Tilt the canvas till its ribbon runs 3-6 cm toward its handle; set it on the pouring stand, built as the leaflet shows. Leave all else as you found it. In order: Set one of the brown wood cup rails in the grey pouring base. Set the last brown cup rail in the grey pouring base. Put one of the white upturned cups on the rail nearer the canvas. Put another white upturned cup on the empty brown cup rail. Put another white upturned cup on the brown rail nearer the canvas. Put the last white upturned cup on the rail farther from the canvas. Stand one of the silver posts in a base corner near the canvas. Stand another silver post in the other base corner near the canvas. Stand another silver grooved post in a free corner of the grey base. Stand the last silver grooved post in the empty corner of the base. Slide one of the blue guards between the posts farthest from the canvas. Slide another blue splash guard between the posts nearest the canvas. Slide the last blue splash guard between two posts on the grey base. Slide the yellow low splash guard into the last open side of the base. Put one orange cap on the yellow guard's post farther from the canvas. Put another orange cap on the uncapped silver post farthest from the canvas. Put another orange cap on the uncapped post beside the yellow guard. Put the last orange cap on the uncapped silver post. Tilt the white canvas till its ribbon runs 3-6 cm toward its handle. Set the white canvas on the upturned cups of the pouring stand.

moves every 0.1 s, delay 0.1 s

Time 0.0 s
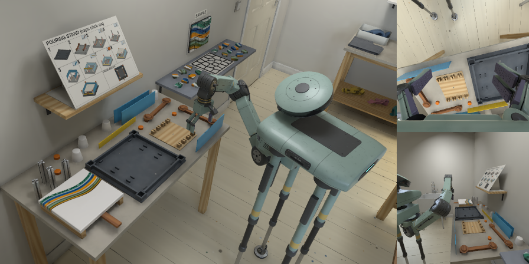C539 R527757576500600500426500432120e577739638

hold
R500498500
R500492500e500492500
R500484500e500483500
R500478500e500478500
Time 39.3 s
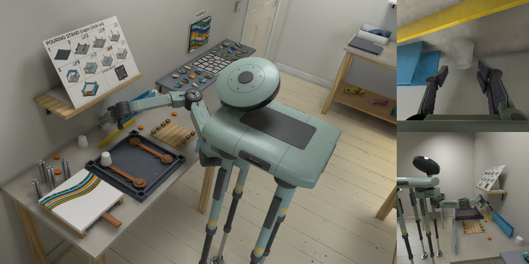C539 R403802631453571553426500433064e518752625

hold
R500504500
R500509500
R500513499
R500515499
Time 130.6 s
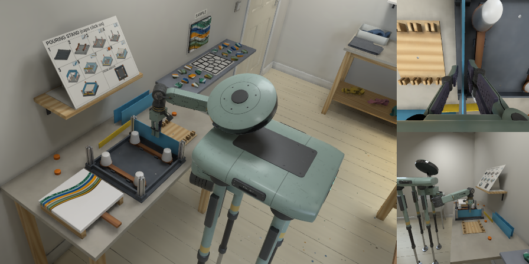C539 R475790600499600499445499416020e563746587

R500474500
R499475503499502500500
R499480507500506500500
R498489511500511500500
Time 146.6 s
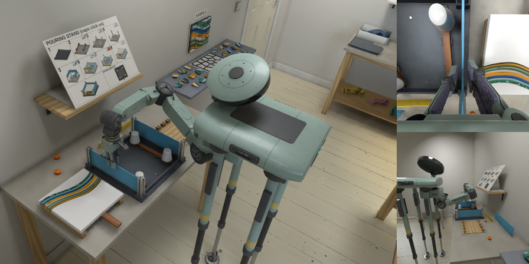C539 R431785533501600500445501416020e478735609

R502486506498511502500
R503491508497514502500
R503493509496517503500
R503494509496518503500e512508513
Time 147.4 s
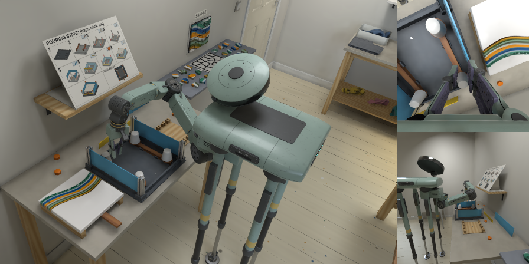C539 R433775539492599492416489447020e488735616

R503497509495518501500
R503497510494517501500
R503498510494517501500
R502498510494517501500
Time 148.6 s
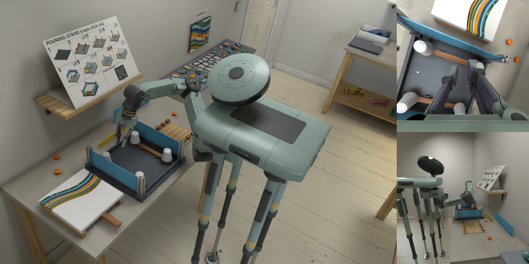C539 R436772553477594476405483527020e513737628

R501499511492516499500
R500499512491516498500
R500499512491516498500
R500499512491516498500
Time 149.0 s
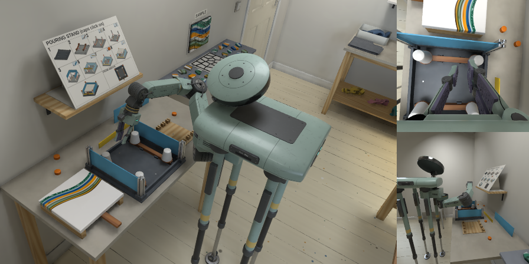C539 R436771558472591471415491552020e520739631

R500499512491516498500
R499500512491515497500
R499500512491515497500
R499500513490516497500
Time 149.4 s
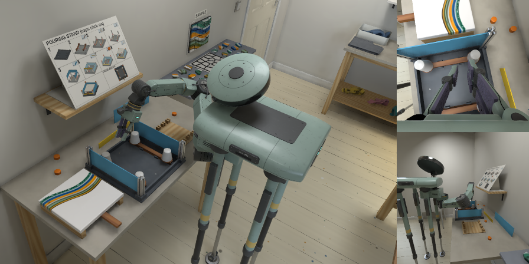C539 R436771563468588465430502571020e528742632

R499500513490515497500
R498501512490514496500
R498501512491514496500
R498500511492512497500
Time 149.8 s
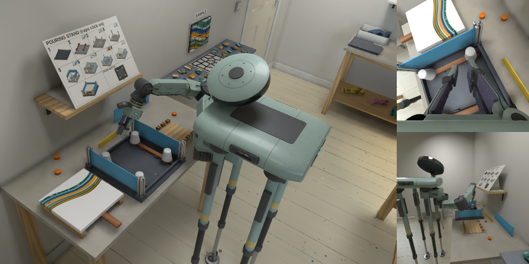C539 R435771569464585460448518584020e534744633

R498500509493509498500
R499501506495507498500
R499501504497504498500
R500500502499502499500
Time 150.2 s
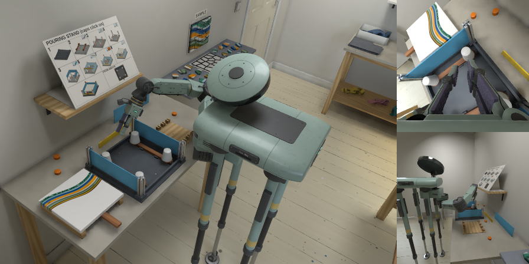C539 R434771572462582457462529588020e537746634

hold
hold
hold
B500498500
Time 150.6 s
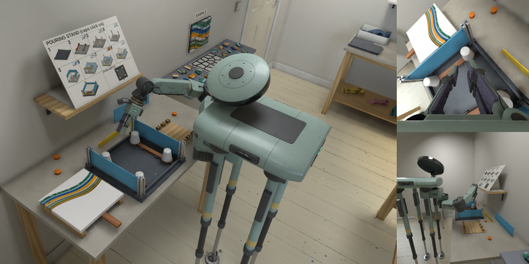C539 R434771573462582457464530589020e538746634

B500493500
R500500500 B500486500
B500481500
B500476500
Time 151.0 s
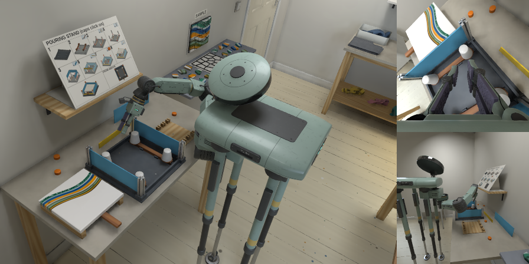C539 R436771576462582457464530589020e539746636

B500472500
B500468500
B500465500
B500462500
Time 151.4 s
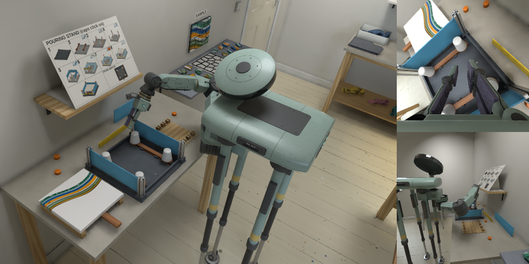C539 R443771587462582457464530589020e545746646

B500461500
B500459500
B501458501
B501458501
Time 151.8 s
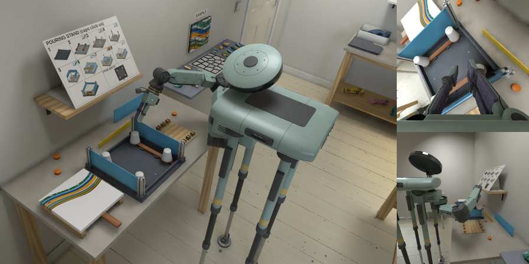C539 R453771602462582457464530589020e555746661

B500459500
B500461500
B500463500
B500466500
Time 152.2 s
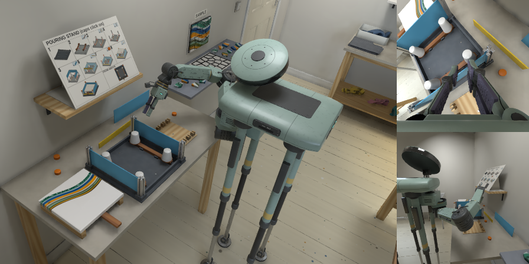C539 R462771617462582457464530588020e564746676

B500470500
B500474500
B500478500
B500483500
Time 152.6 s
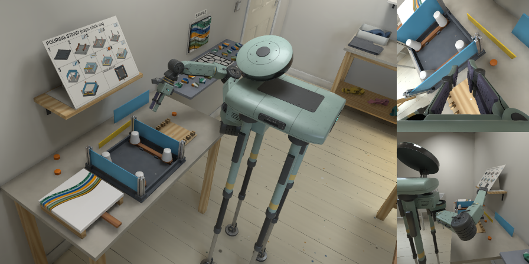C539 R469771628462582457464530588020e572746688

B500488500
B500494500
hold
hold
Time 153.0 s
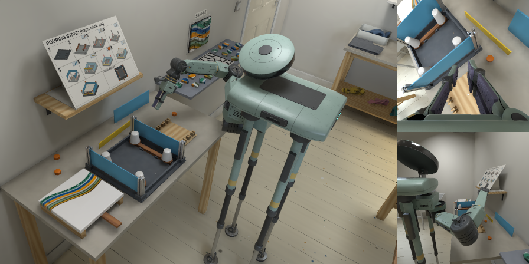C539 R472771631462582457464530588020e575746692

R499501503499502499500
R498501508497504499500
R496502512494507498500
R495503513492510496500
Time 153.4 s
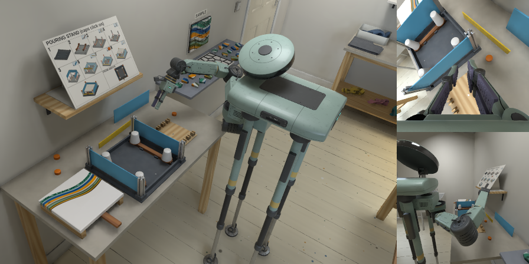C539 R471772633461581456468533589020e575746692

R494504514490512495500
R493503515489513494500
R493503515488513494500
R493504515488514494500
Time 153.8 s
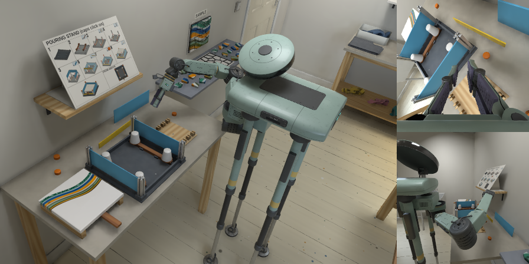C539 R468773640459577451488548587020e577749693

R493504516489514494500
R494503516489513494500
R494503516488512494500
R493504516488512493500
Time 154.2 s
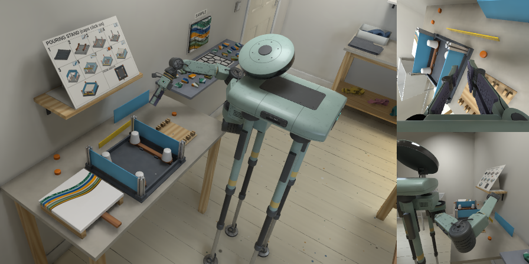C539 R465775646456572447510563577020e578751693

R493504516488512493500
R493504515488512493500
R493504516488512492500
R493503516488512492500
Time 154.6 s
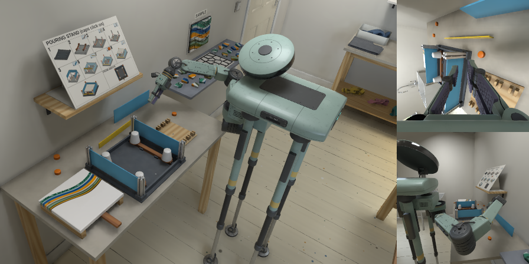C539 R461776653454567442531574560020e578754694

R494503516488511492500
R494504516487511492500
R493504516487511492500
R493503516488511492500
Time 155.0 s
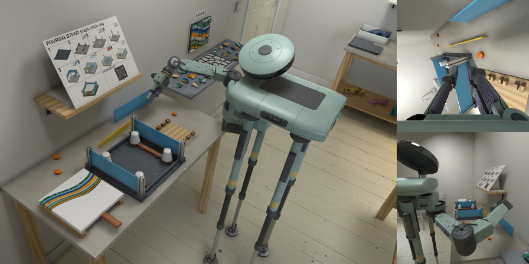C539 R458778660452562437549578539020e577755694

R494503516487510492500
R493504516487510492500
R493504516487510491500
R493503516487510491500
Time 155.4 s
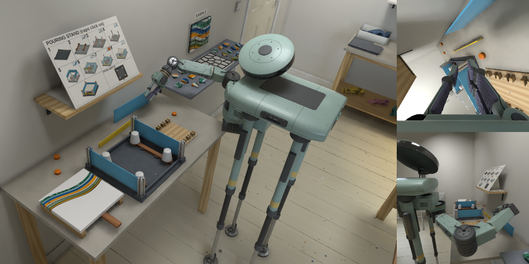C539 R455780667450556434564576515020e575757694

R494503516487509491500
R494504516487509491500
R493503516487509491500
R493503517486508490500
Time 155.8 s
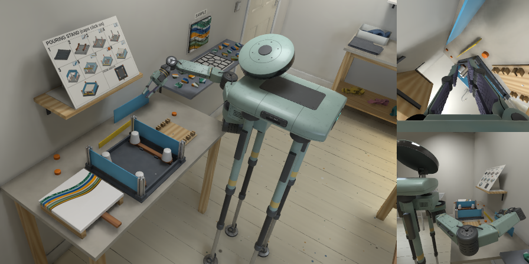C539 R452781674448549430575566490020e572759695

R493503516487508490500
R493503516487508490500
R494502516487508490500
R494502516486507490500
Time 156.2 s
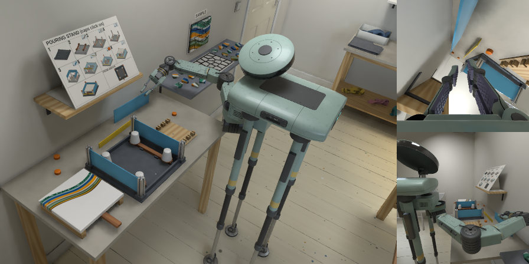C539 R449782682447543427582549469020e567761695

R493502516486507490500
R493502516486507490500
R493502516486506490500
R494504515487505490500
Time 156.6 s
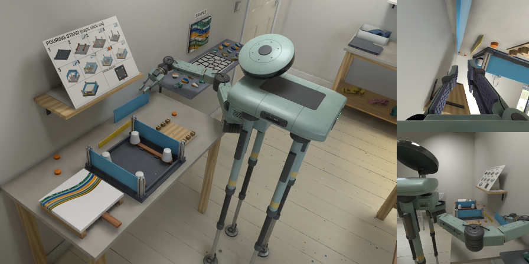C539 R446783689445536425584527452020e561763694

R494506513489505491500
R495507510491504493500
R496509507494503496500
R498511504497502498500
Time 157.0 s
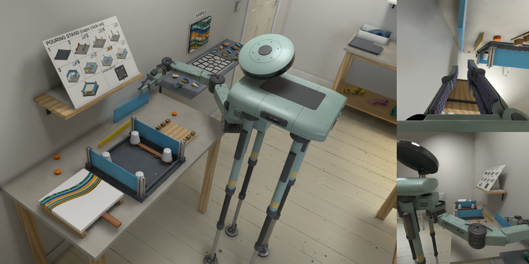C539 R443785694445531423583509444020e554765693

R499507502
R500502501
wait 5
R500500501
hold
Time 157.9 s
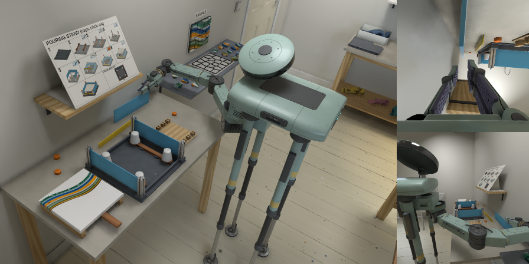C539 R443788695444531423582507443020e554767693

hold
hold
R499506499
R498513499500499500500
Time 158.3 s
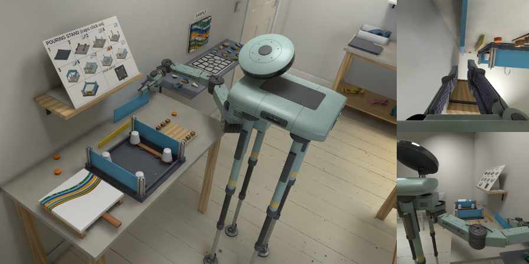C539 R443788695444531423582507443020e553767693

R498519500
R498522501
R499520501
R499514501
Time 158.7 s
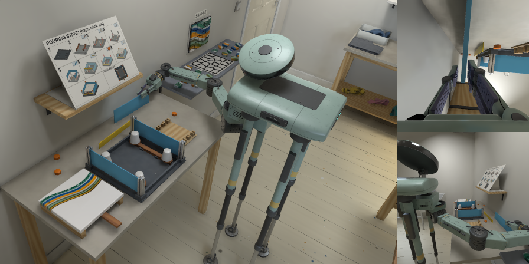C539 R442796695445531422583507444020e551771693

hold
R500502500
R500500500500500499480
hold
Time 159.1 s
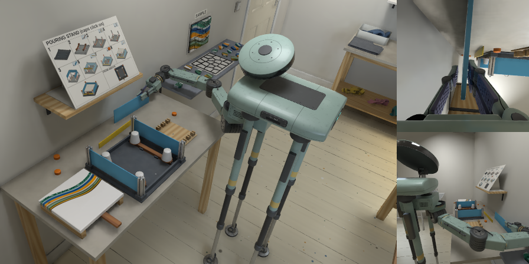C539 R442799695445531422583507444020e551773693

hold
hold
hold
hold
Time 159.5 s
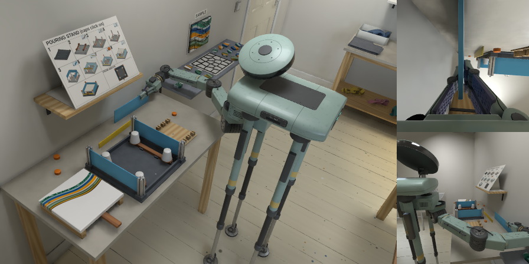C539 R442799695445531422583506444004e551773692

hold
hold
hold
hold
